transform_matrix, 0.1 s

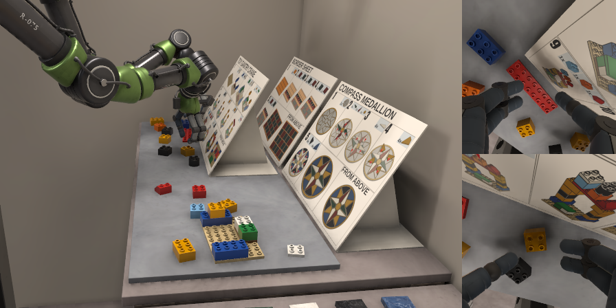R 437 297 59, 0 -1 -100, 58 -81 1, 48, tips 0 -33 130, 12 32 131, -12 32 131. L 438 492 89, 0 0 -100, 79 -61 0, 41, tips 0 30 145, 12 -28 146, -12 -28 147. Base. Camera 569 -1005 495, 0 94 -34, 100 1 3
right matrix: 0.811 0.584 0.000 0.437 0.584 -0.811 -0.007 0.297 -0.004 0.005 -1.000 0.059; gripper: 0.048; thumb: 0.000 -0.033 0.130; index: 0.012 0.032 0.131; middle: -0.012 0.032 0.131
left matrix: 0.610 0.793 0.001 0.438 0.793 -0.610 -0.004 0.492 -0.002 0.003 -1.000 0.089; gripper: 0.041; thumb: 0.000 0.030 0.145; index: 0.012 -0.028 0.146; middle: -0.012 -0.028 0.147
base: 0.000 0.000 0.000

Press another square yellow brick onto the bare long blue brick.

right matrix: 0.802 0.597 -0.004 0.435 0.597 -0.802 0.003 0.301 -0.001 -0.004 -1.000 0.050; gripper: 0.047
left matrix: 0.610 0.793 0.000 0.437 0.793 -0.610 0.000 0.493 0.000 0.000 -1.000 0.089; gripper: 0.040; index: 0.012 -0.027 0.146
